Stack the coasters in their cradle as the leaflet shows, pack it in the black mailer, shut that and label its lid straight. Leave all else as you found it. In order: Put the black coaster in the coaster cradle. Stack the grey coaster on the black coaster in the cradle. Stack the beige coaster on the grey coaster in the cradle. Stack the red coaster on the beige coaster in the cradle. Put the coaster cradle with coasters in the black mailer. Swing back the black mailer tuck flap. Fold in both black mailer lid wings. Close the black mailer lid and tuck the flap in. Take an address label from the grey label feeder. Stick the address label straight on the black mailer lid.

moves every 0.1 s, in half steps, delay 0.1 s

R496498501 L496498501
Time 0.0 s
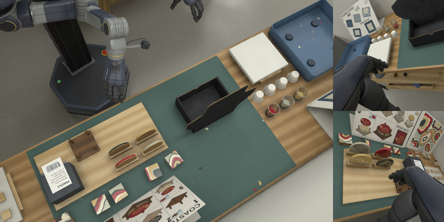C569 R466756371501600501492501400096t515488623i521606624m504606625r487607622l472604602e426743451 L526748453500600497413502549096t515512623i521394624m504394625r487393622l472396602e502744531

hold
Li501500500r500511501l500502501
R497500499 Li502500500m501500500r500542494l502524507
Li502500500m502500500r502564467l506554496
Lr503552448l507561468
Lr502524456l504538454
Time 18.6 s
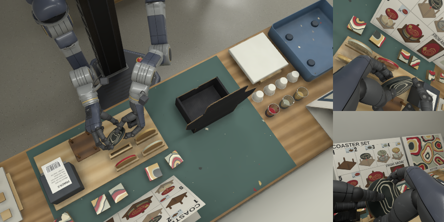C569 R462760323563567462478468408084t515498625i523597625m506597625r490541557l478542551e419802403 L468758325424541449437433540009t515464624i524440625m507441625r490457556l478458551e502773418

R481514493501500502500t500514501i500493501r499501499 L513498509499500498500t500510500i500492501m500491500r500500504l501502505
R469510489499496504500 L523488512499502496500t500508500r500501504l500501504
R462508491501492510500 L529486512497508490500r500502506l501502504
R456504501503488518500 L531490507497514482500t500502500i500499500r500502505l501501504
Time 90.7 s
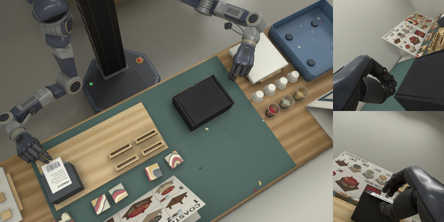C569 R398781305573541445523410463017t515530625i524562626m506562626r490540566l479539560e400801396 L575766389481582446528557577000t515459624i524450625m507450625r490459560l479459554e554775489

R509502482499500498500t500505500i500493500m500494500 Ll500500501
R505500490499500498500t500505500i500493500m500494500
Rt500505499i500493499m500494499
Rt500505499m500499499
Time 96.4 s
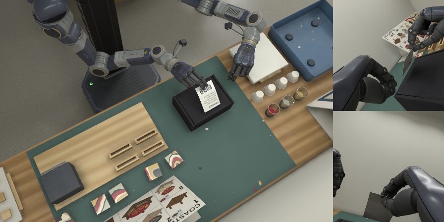C569 R545761377576535444509410457000t515540623i523550625m506552625r490543556l478542550e432801420 L576766389481582446528557577000t515459624i524450625m507450625r490459560l478459555e554775489

R496498501
hold
hold
R498502501 L491502497500502500500
R496508501499498503500 L484506488500504500500
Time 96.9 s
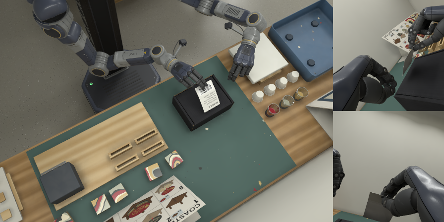C569 R545761377576535444509410457000t515540623i523550625m506552625r490543556l478542550e432801420 L576766389481582446528557577000t515459624i524450625m507450625r490459560l478459555e554775489

R496516501497498505500 L472512477500506500500
R494522502497498505500 L463518469500508500500
R494528506502498506500 L460522466499510498500
R492530509506498506500 L458524465499510498500
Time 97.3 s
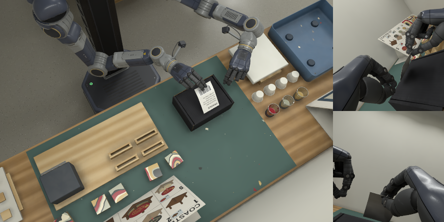C569 R545765377575536445513410458000t515540623i523550625m506552625r490543556l478542550e430802420 L570769385478582447531557576000t515459624i524450625m507450625r490459560l478459555e553776486

R493528511511500509500 L455526470500508500500
R492528509516500510500 L456524474500506500500e490512488
R494528506521500512500 L457524478500506500500e491512492
R495526504521500512500 L461524483e489514493
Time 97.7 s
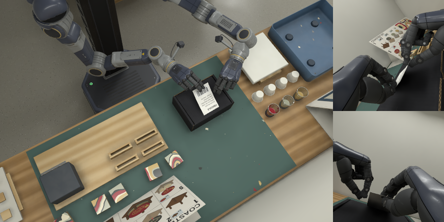C569 R544772379573545449518415451000t515540623i523550625m506552625r490543556l478542550e428802421 L561775378475582449536557574000t515459624i524450625m507450625r490459560l478459555e551779482

R497518503516500510500 L469524489500502500500e486516496
R497510503511500507500 L479522494500502500500e489512497
R499504503 L487520498e491510499
Rt502512495i498491496m500495497 L491520499t501495498i499503499m499503498r500500501l501501500e494508500
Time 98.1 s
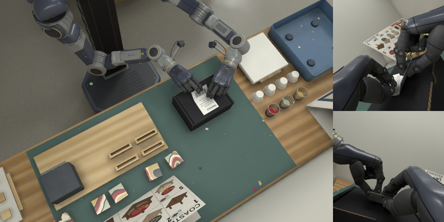C569 R543778380569557455525423441000t515540623i523550625m506552625r490543556l478542550e429802422 L555780375474582449538557573000t515458624i524450625m507450625r490459560l478459555e548782481

L496518499t501489496i498506498m499506497r501500500l501500499
L495518497t502487495i497509497m499509496r500499498l500500498
hold
Lt501491496m499508496r500499497l500499498
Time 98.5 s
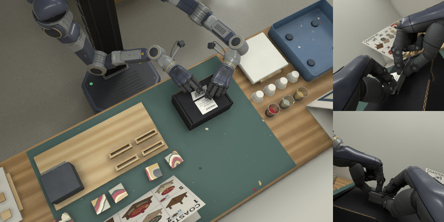C569 R543778380568558455525424440000t515540623i523550625m506551624r490543556l478542550e429802422 L554782375474582449538558573000t516453622i524448626m506449625r490459560l479459554e548783482

Lt500496498i498509497m499508497r500499498
Lt500500501i498507498m500506498r500500499
Rt502510497i498494498m499497499 Lm500506498r500501502l501501501
R499492503t501503499i499498499m500499500 Lt500499500l501501502
R498490501t500499500i500501500m500501500 Lt500501500i498504498m499503497r500501503l500501503
